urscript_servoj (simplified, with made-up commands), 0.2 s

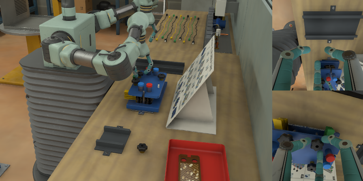R joints 92 29 -68 120 -130 136 150, 400 -96 103, 3 4 -100, 32 95 5, 38, tips 0 -28 146, 25 5 145, -19 20 146. L joints 107 39 -72 120 -114 136 67, 369 164 175, 0 -1 -100, 86 51 0, 43, tips 0 29 147, 26 -15 146, -25 -15 146. Torso joints 247. Base. Camera 687 -1395 692, -20 87 -46, 97 23 1
right: servoj([1.6085, 0.5008, -1.1927, 2.0870, -2.2680, 2.3684, 2.6245])
right: rq_move(187)
right: set_thumb([0.000, -0.028, 0.146])
right: set_index([0.025, 0.005, 0.145])
right: set_middle([-0.019, 0.020, 0.146])
left: servoj([1.8671, 0.6856, -1.2583, 2.0997, -1.9913, 2.3679, 1.1638])
left: rq_move(177)
left: set_thumb([0.000, 0.029, 0.147])
left: set_index([0.026, -0.015, 0.146])
left: set_middle([-0.025, -0.015, 0.146])
set_torso([0.247])
set_base([0.000, 0.000, 0.0000])

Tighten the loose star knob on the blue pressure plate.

right: servoj([1.6532, 0.4996, -1.1947, 2.0565, -2.2361, 2.3907, 2.5838])
right: rq_move(174)
right: set_thumb([0.000, -0.031, 0.146])
right: set_index([0.027, 0.015, 0.146])
right: set_middle([-0.024, 0.017, 0.146])
left: set_thumb([0.000, 0.030, 0.147])
left: set_middle([-0.026, -0.015, 0.146])
set_base([0.000, 0.000, 0.0003])
